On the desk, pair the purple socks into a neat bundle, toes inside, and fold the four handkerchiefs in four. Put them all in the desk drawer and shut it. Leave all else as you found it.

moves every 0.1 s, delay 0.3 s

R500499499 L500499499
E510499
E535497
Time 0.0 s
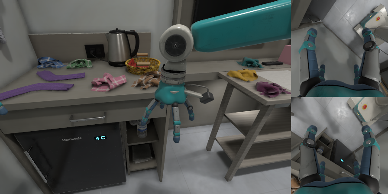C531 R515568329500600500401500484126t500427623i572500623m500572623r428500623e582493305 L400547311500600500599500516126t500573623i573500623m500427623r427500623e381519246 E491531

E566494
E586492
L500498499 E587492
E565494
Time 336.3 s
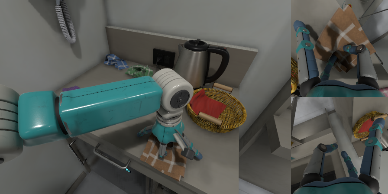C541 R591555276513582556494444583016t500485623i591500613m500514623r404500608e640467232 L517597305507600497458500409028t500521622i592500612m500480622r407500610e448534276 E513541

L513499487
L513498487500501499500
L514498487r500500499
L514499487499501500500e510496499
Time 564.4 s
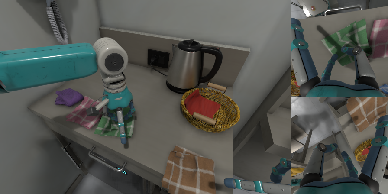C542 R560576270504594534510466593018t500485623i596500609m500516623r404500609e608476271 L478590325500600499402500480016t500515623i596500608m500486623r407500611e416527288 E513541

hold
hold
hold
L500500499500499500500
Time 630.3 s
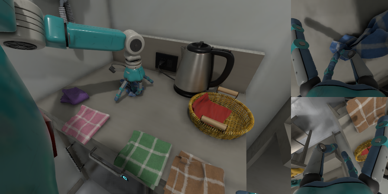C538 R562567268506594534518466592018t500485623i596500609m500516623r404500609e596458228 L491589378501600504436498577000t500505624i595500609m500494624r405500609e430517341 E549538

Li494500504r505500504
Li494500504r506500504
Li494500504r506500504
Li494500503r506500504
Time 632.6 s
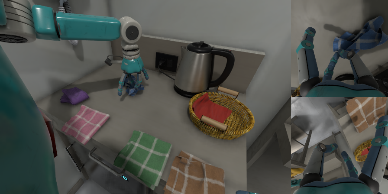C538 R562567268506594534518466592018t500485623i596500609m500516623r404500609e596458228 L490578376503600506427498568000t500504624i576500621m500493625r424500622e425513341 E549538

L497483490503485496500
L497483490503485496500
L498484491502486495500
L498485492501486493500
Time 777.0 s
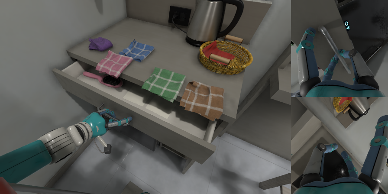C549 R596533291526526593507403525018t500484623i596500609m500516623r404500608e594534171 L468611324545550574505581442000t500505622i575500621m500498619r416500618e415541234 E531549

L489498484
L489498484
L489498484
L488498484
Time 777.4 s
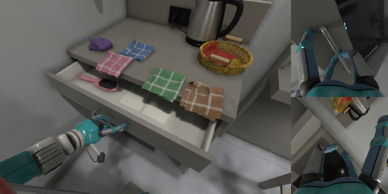C549 R596533291526526593507403525018t500484623i596500609m500516623r404500608e594534171 L464611317545550574505582442000t500505622i575500621m500498619r416500618e414539228 E531549

L488498484
L488498484
L489498485
L490497486
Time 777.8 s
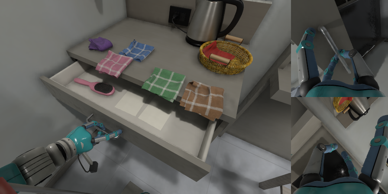C549 R596533291526526593507403525018t500484623i596500609m500516623r404500608e594534171 L461611312545550574505582442000t500505622i575500621m500498619r416500618e413536223 E531549

L491498488
L492498491t500476481
L494498494
hold
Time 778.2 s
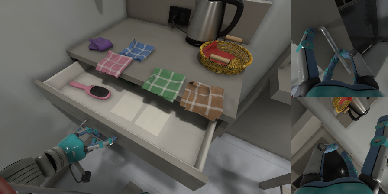C549 R596533291526526593507403525018t500484623i596500609m500516623r404500608e594534171 L457611305545550574504582442000t500505622i575500621m500499619r416500618e412534218 E531549

hold
hold
L497498498
L496498496
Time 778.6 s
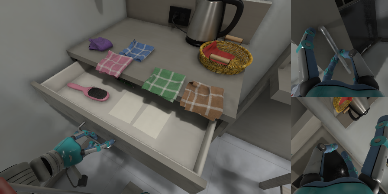C549 R596533291526526593507403525018t500484623i596500609m500516623r404500608e594534171 L456611303545550574505582442000t500505622i575500621m500499619r416500618e412533216 E531549

L494498495
L494498494
L494498494
L494497494
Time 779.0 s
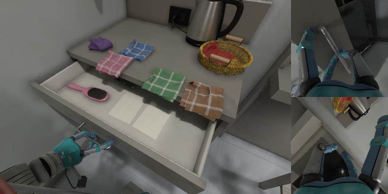C549 R596533291526526593507403525018t500484623i596500609m500516623r404500608e594534171 L455611302545550574505582442000t500505622i575500621m500499619r416500618e412533215 E531549

L494497494
L494498495
L494498495
L494497494
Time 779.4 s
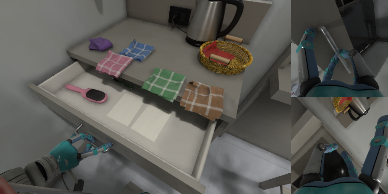C549 R596533291526526593507403525018t500484623i596500609m500516623r404500608e594534171 L454611300545550574505581442000t500505622i575500621m500499619r416500618e411532214 E531549

L494497494
L494498494
L494498494
L494497494
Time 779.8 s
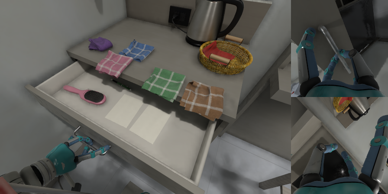C549 R596533291526526593507403525018t500484623i596500609m500516623r404500608e594534171 L452611298545550574505581442000t500505622i575500621m500499619r416500618e411531212 E531549

L494497494
L494498495
L494498495
L494497494
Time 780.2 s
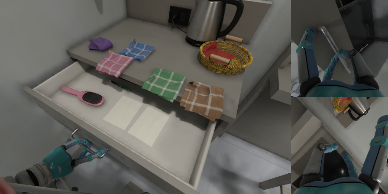C549 R596533291526526593507403525018t500484623i596500609m500516623r404500608e594534171 L451611296545550574504582442000t500505622i575500621m500499619r416500618e411530211 E531549

L494497494
L494497494
L494497494
L494498494
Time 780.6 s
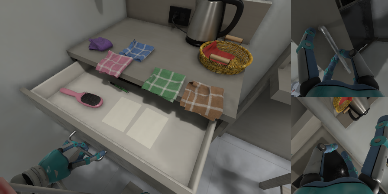C549 R596533291526526593507403525018t500484623i596500609m500516623r404500608e594534171 L450611293545550574505581442000t500505622i575500621m500499619r416500618e411529210 E531549

L494497495
L494497494
L494497494
L494497495
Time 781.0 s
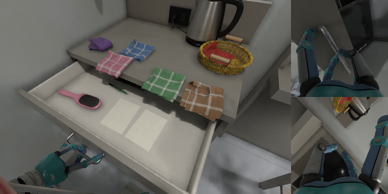C549 R596533291526526593507403525018t500484623i596500609m500516623r404500608e594534171 L449611291545550574505582442000t500505622i575500621m500499619r416500618e411528208 E531549

L494497495
L493497494
L493497494
L493497494
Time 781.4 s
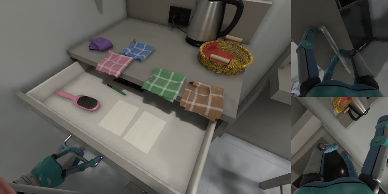C549 R596533291526526593507403525018t500484623i596500609m500516623r404500608e594534171 L447611289545550574504582442000t500506622i575500621m500499619r416500618e411527207 E531549

L494497495
L494497495
L494497495
L493497494
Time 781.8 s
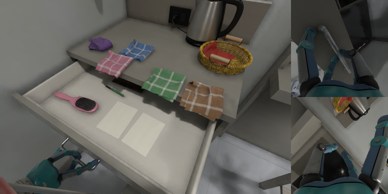C549 R596533291526526593507403525018t500484623i596500609m500516623r404500608e594534171 L446611287545550574504581442000t500506622i575500621m500499619r416500618e411526206 E531549

L493497494
L493497494
L494497495
L494497495
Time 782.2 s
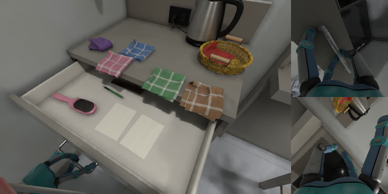C549 R596533291526526593507403525018t500484623i596500609m500516623r404500608e594534171 L445611285545550574505582442000t500506622i575500621m500499619r416500618e411525205 E531549

L493497495
L493497495
L493497495
L493497494
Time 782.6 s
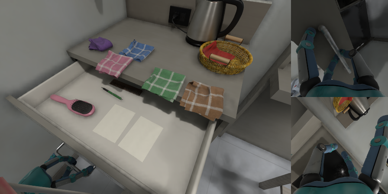C549 R596533291526526593507403525018t500484623i596500609m500516623r404500608e594534171 L444611283545550574504582442000t500506622i575500621m500499619r416500618e411524204 E531549

hold
L495497498
hold
hold
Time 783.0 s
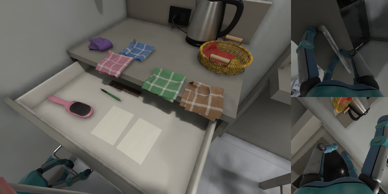C549 R596533291526526593507403525018t500484623i596500609m500516623r404500608e594534171 L442611281545550574504582442000t500506622i575500621m500499619r416500618e410523203 E531549

L500499500
hold
hold
Lm500527475
hold
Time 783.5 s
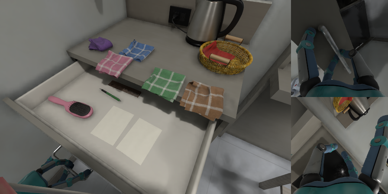C549 R596533291526526593507403525018t500484623i596500609m500516623r404500608e594534171 L443611281545550574505582442000t500505622i575500621m500499619r416500618e411523203 E531549

L500499500
Lt500477481m500526475
Lm500525475
Lt500478481
Lt500487489i508500497m500514487r496500497
Lt500501499i513500493m500497501
Lt500511501m500484504r491500493
Lt500518502i511500492m500477505r491500493
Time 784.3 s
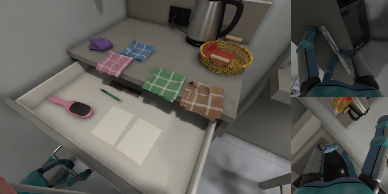C549 R596533291526526593507403525018t500484623i596500609m500516623r404500608e594534171 L443612281545550574505582442000t500506622i575500621m500499619r416500618e411523203 E531549

Lt500515501i509500493m500481503r493500494
Li508500494m500489502
Lt500502500r497500497
Lt500499500r496500497
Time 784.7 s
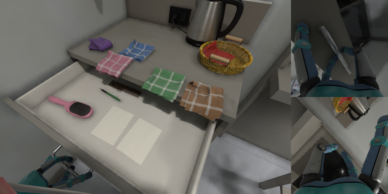C549 R596533291526526593507403525018t500484623i596500609m500516623r404500608e594534171 L443612281544550574505582442014t500515623i588500615m500488621r411500615e411523203 E531549

Li501500499m500501500
Lm500501500
Lt500499500r497500497
Lr497500497
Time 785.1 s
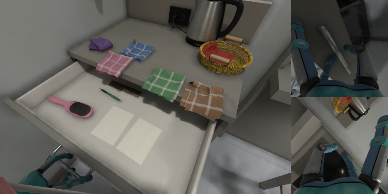C549 R596533291526526593507403525018t500484623i596500609m500516623r404500608e594534171 L443611281545550574505582442032t500523623i596500609m500477623r409500613e411523203 E531549

Lr497500497
Lt500499500m500501500
Lr497500497
Lr497500497
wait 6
L494495494
L488491487
L488487485
L491483487500501500500
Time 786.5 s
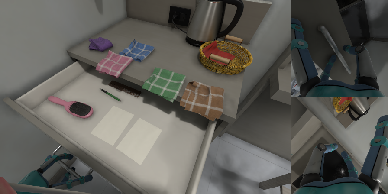C549 R596533291526526593507403525018t500484623i596500609m500516623r404500608e594534171 L443611281545550574505582442028t500521623i596500608m500479623r408500612e411523203 E531549

L494476491
L497470495501501501500
L499466498502501502500
L500466499502501502500
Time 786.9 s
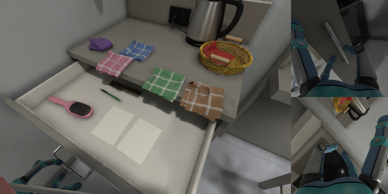C549 R596533291526526593507403525018t500484623i596500609m500516623r404500608e594534172 L438606275545550574504581442028t500521623i596500608m500479623r408500612e407517198 E531549

L500474500501501501500
L501482502501501500500
L502486503501501500500
L502486503502501500500e484493504
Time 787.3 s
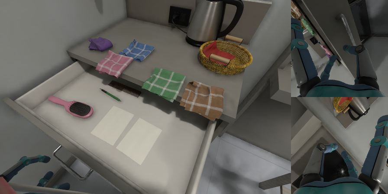C549 R596533291526526593507403525018t500484623i596500609m500516623r404500608e594534171 L437593274545550574501583444028t500521623i596500608m500479623r408500612e403507192 E531549

L502486503502501501500e471491511
L506481507501502501500e469491514
L513474512502503501500e476493513
L519474516502503501500e488499508
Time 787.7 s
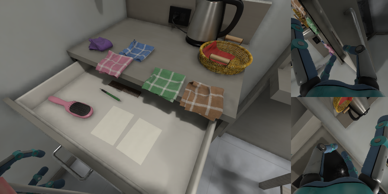C549 R596533291526526593507403525018t500484623i596500609m500516623r404500608e594534171 L438586275546549574500583445028t500521623i596500608m500479623r408500612e398503191 E531549

L522480518502503501500e500507505
L522487519503503500500e506514505
L521494518503503500500
L523498518502502500500
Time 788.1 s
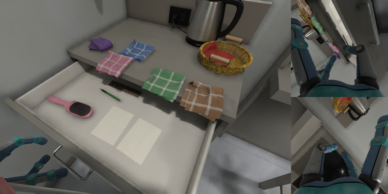C549 R596533291526526593507403525018t500484623i596500609m500516623r404500608e594534171 L443576279548548573496585447028t500521623i596500608m500479623r408500612e388500196 E531549

L525500518502502499500
L527500519502502499500
L527500519502502500500
L528500519502502500500
